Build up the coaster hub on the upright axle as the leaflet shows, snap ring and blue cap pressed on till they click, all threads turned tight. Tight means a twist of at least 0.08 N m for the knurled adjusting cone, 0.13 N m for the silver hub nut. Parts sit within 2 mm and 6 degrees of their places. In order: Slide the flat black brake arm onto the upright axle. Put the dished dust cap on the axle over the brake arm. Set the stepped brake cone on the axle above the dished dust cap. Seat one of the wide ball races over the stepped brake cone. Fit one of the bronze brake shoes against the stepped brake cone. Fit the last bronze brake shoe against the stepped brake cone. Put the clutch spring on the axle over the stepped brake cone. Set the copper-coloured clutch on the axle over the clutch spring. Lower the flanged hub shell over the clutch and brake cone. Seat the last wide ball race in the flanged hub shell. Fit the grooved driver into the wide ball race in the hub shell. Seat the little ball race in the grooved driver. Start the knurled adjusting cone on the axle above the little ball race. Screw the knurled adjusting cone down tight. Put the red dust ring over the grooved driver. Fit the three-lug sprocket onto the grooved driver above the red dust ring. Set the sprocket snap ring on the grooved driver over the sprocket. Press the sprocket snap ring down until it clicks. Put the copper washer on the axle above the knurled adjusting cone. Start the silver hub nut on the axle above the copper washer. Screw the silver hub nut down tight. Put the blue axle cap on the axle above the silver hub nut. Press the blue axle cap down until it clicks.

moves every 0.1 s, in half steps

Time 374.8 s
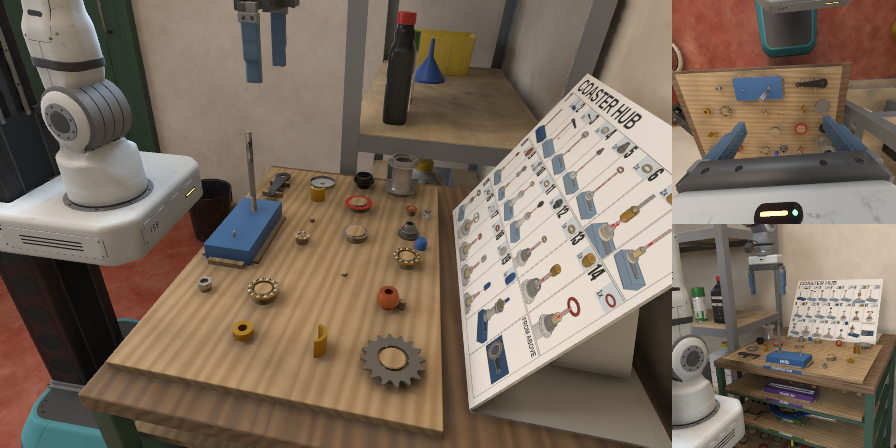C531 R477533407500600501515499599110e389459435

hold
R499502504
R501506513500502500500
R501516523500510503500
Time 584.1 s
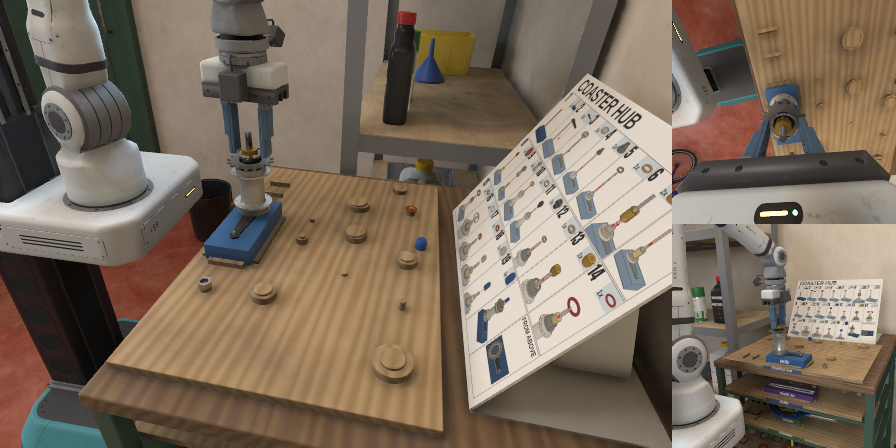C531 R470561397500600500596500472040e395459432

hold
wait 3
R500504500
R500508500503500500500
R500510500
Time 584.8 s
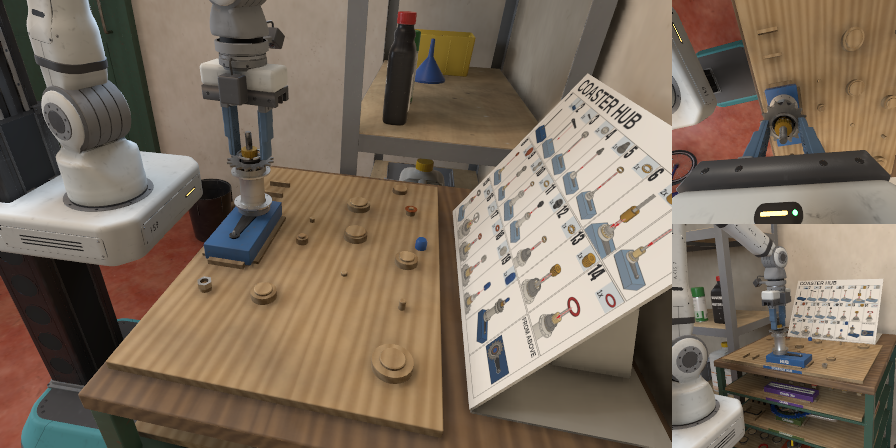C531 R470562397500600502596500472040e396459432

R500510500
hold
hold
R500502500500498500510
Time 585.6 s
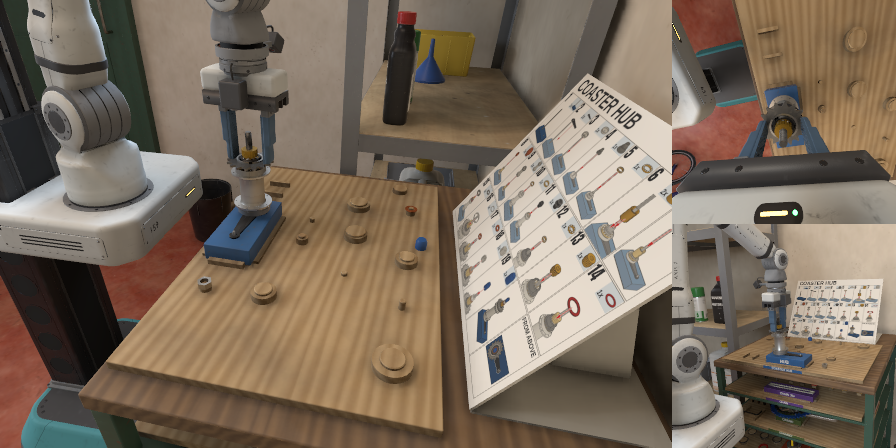C531 R470563397500600502596501473047e396459431

R500494500
R498492499
R498490499498502499500
R501492498
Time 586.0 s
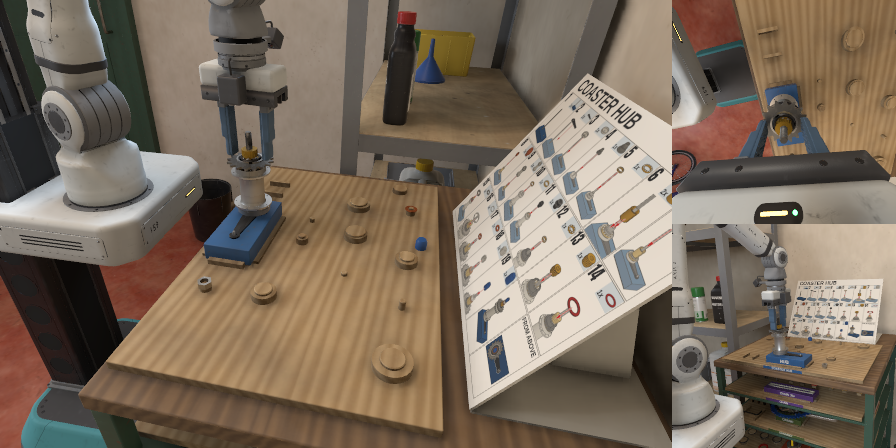C531 R470561397500600501596500472047e395459432

R500496500
hold
R500500500500500500488
hold
hold
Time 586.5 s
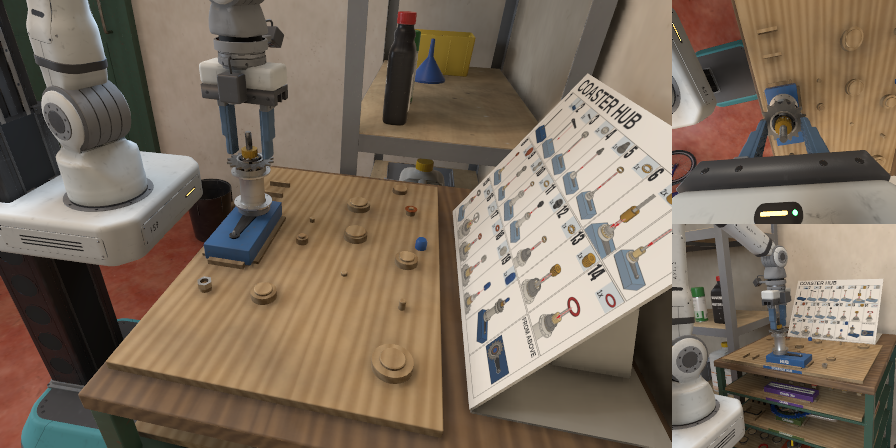C531 R470561397500600501596500472043e395459432

hold
hold
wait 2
R500504500
R500508500
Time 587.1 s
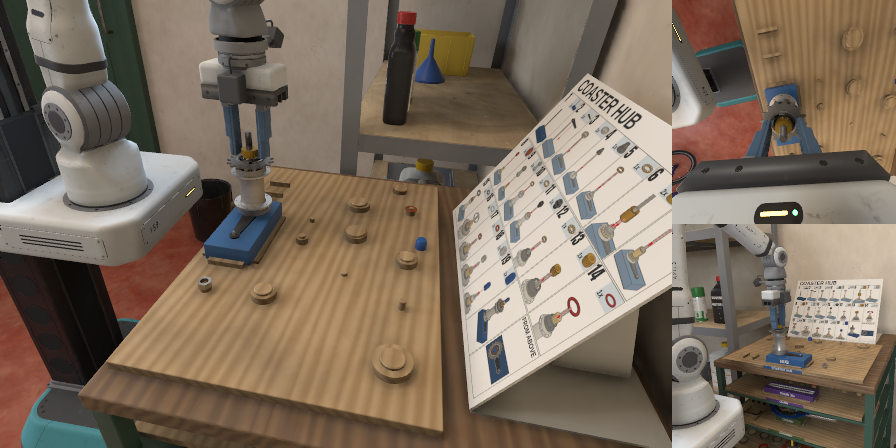C531 R470562397500600501596500472035e395459432

R500512500
R500514500
R500520500
R500526500
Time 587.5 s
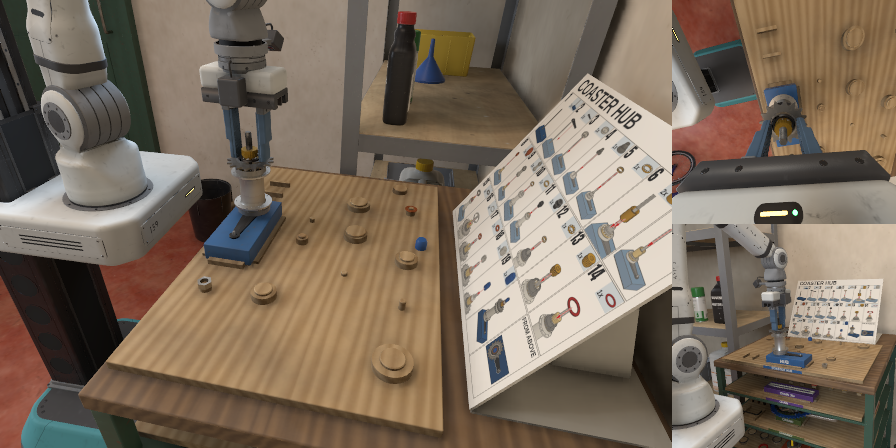C531 R470562397501600501596499472036e396459432

R500532500
R500534500500500503500
R500534500
hold
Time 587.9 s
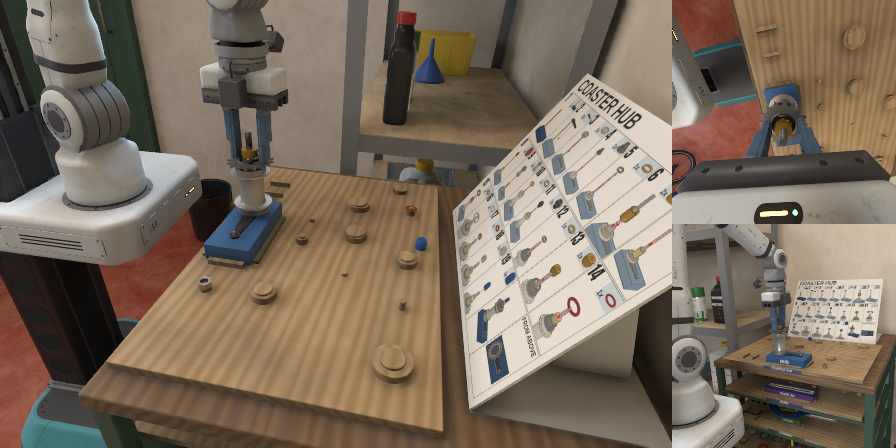C531 R470563397500600500596500472036e396459431

hold
R500522500
R500506500
R500476500
R503442502500496500500
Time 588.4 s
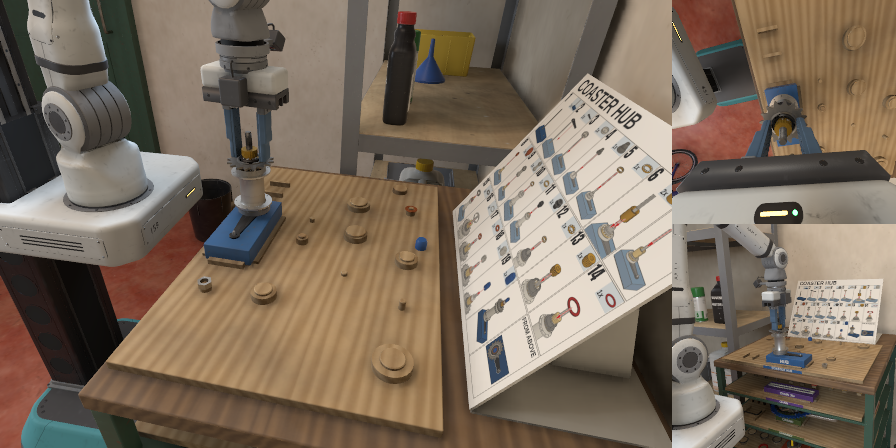C531 R470561397499600501596501472035e395459432

R521426505501488498500
R543436508500482500500
R562464512500474500500
R570490515500466500500
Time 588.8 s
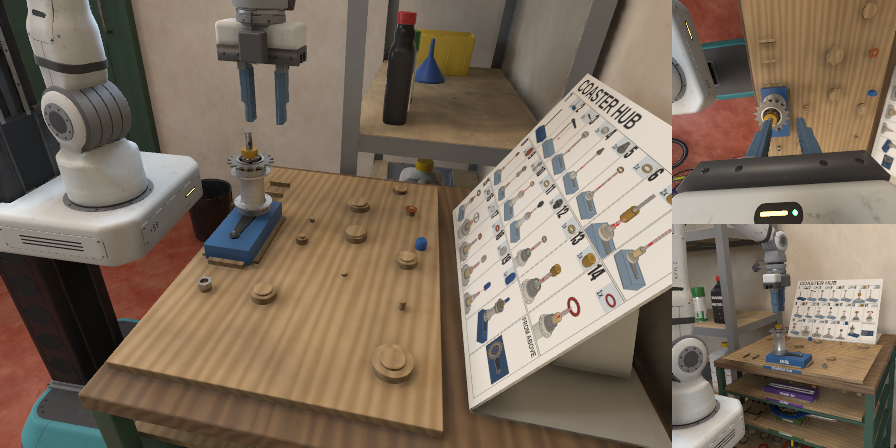C531 R479548398500600501599500485035e397459432

R573508514500464500500
R573518514500464500500
R570526515501464498500
R567530513501462498500
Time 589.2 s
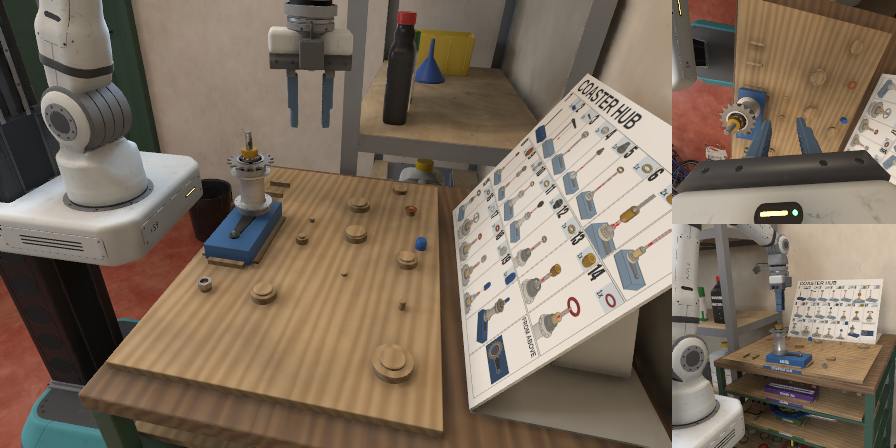C531 R494552402499600501599500513035e411462428

R565532511500462500500
R565534511500464500500
R564538513501464498500
R561538514501464498500
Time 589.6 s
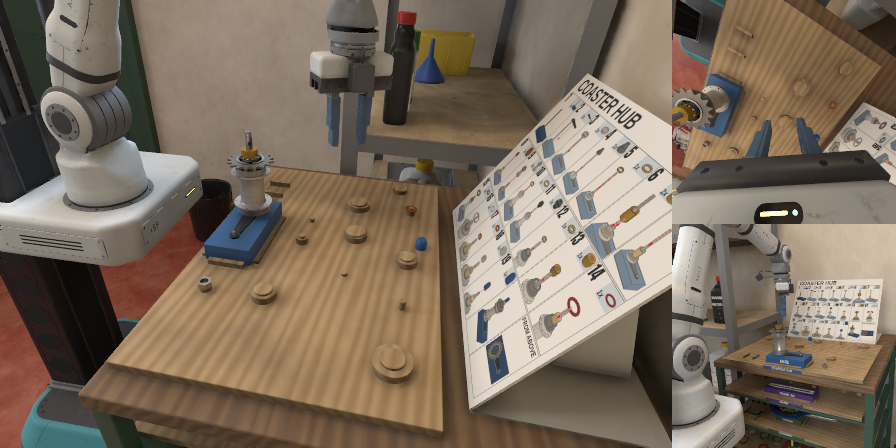C531 R509559405499600501591500540035e425466426

R562540512498464499500
R562542512498464499500
R562546512500464500500
R562548512501466498500
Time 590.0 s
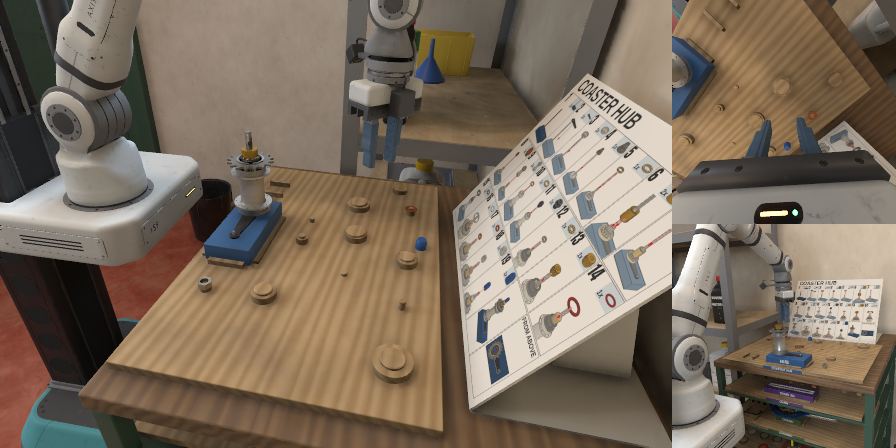C531 R522569407499600501577500564035e439473424

R564552513501472498500
R560554512500480500500
R548550509500490500500
R534542507500496497500
